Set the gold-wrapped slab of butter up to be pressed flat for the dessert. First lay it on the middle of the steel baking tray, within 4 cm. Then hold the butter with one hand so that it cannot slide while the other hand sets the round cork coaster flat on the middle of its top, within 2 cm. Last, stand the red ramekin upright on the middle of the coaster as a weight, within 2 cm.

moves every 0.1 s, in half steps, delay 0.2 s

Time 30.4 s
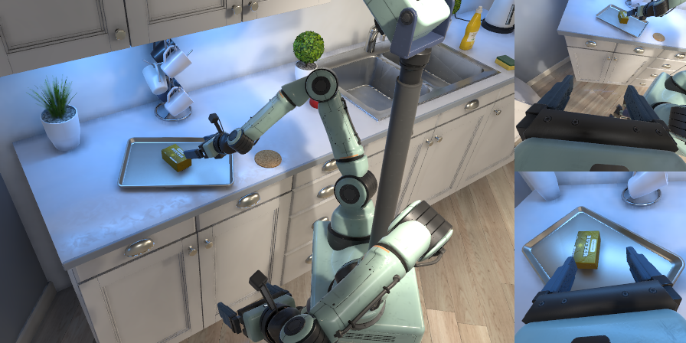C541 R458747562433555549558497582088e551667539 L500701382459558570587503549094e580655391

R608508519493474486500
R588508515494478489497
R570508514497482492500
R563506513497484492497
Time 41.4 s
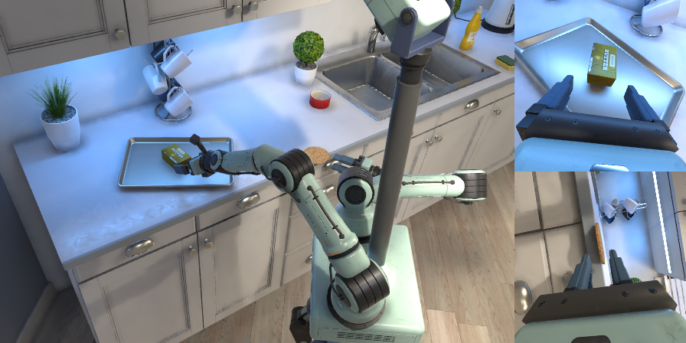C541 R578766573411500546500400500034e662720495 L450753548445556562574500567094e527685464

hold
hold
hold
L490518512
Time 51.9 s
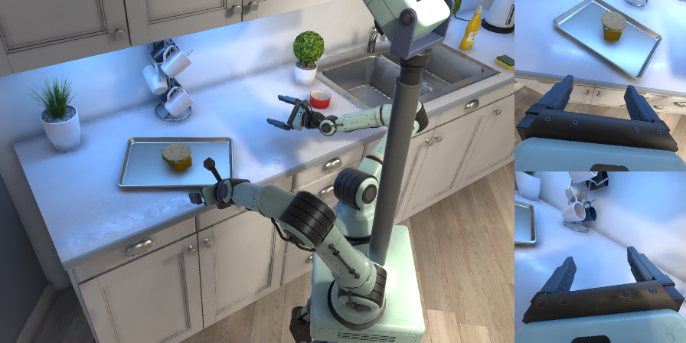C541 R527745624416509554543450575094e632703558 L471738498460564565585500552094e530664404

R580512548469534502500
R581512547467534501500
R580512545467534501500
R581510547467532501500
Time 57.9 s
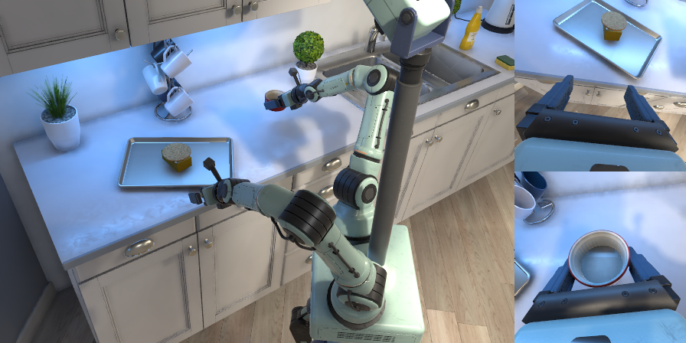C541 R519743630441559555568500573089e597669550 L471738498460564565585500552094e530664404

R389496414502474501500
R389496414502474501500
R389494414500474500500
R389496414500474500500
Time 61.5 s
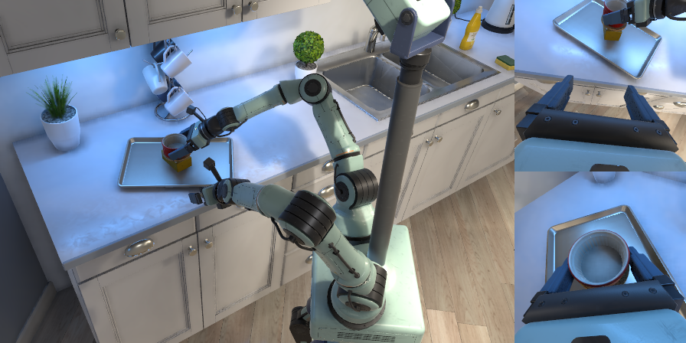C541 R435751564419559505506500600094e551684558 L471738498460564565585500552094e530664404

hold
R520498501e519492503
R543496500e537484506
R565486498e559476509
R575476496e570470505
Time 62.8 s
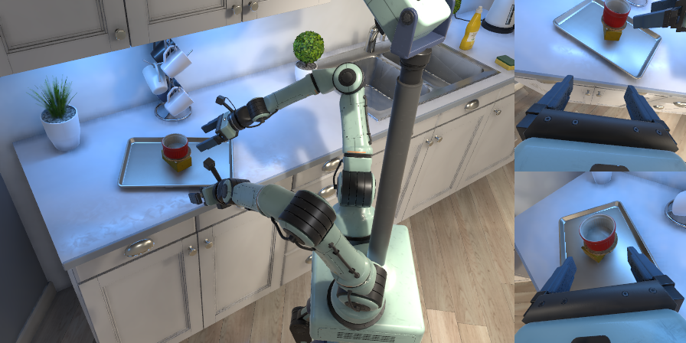C541 R461738563419559505506500600094e576671554 L471738497460564565585500552094e530664404

hold
hold
R500502500
hold
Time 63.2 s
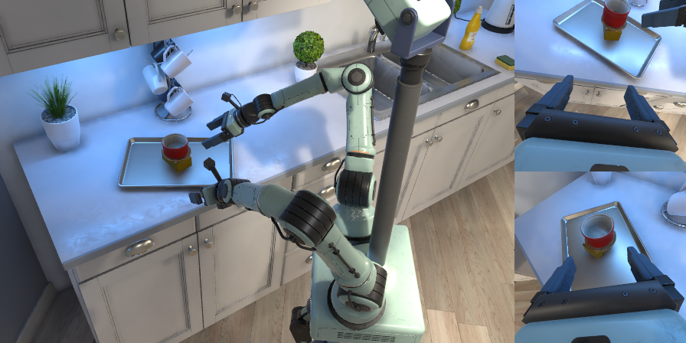C541 R464736562419558505506500600094e581672555 L471738497460564565585500552094e530664404

hold
hold
hold
hold
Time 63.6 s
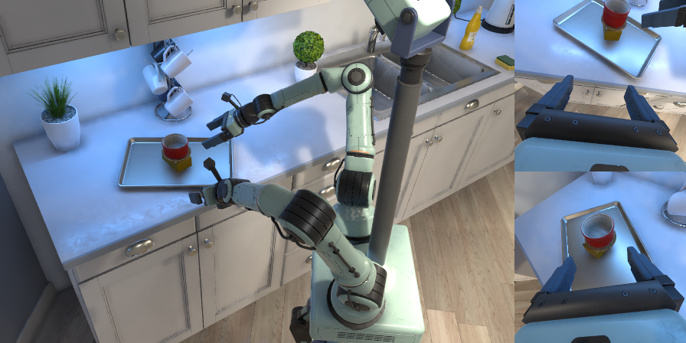C541 R464736562419559505506500600094e581672555 L471738498460564565585500552094e530664405

hold
hold
hold
hold
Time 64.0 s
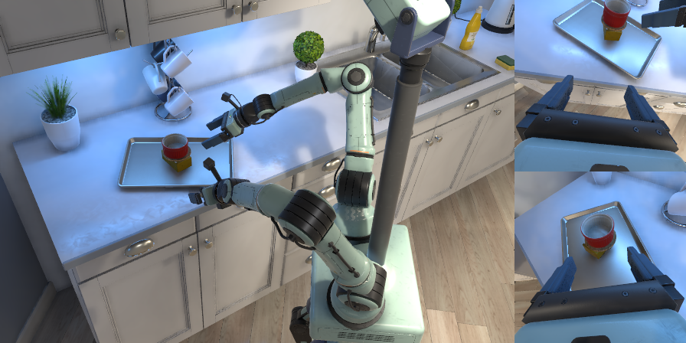C541 R464736562419559505506500600094e581672555 L471738498460564565585500552094e530664405

hold
hold
hold
hold
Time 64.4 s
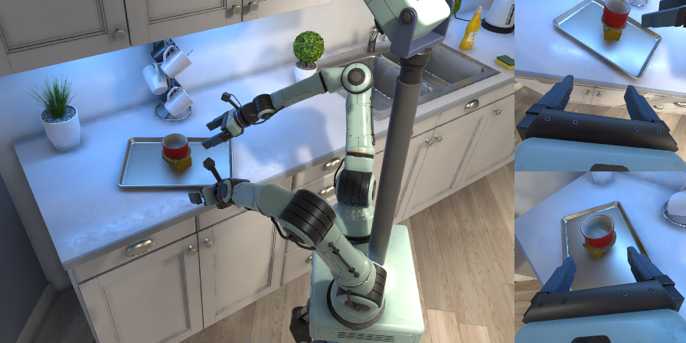C541 R464736562419559505506500600094e581672555 L471738498460564565585500552094e530664405

done
